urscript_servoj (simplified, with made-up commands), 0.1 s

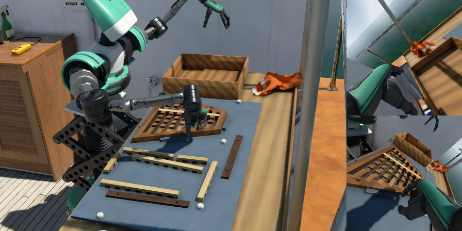R joints 105 57 -86 74 127 -92 -71, 538 -279 923, -12 -1 -99, -5 100 0, 7, tips 15 30 124, 21 69 125, 6 34 76, -12 69 121, -19 33 63. L joints 58 83 -1 99 84 -98 9, 462 473 1101, 0 0 -100, -100 0 0, 96, tips 15 12 123, 21 -106 124, 4 -106 125, -12 -107 122, -28 -104 102. Torso joints 164. Base. Camera 923 -1483 1677, -31 82 -48, 95 32 -6
right: servoj([1.8403, 0.9887, -1.5005, 1.2900, 2.2115, -1.5974, -1.2356])
right: rq_move(237)
right: set_thumb([0.015, 0.030, 0.124])
right: set_index([0.021, 0.069, 0.125])
right: set_middle([0.006, 0.034, 0.076])
right: set_ring([-0.012, 0.069, 0.121])
right: set_little([-0.019, 0.033, 0.063])
left: servoj([1.0067, 1.4508, -0.0141, 1.7288, 1.4719, -1.7050, 0.1620])
left: rq_move(0)
left: set_thumb([0.015, 0.012, 0.123])
left: set_index([0.021, -0.106, 0.124])
left: set_middle([0.004, -0.106, 0.125])
left: set_ring([-0.012, -0.107, 0.122])
left: set_little([-0.028, -0.104, 0.102])
set_torso([0.164])
set_base([0.000, 0.000, 0.0000])

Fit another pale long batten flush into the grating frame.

right: servoj([1.8329, 0.9362, -1.4814, 1.0629, 2.1874, -1.7184, -1.3736])
right: set_thumb([0.015, 0.029, 0.124])
set_base([0.000, 0.000, 0.0001])
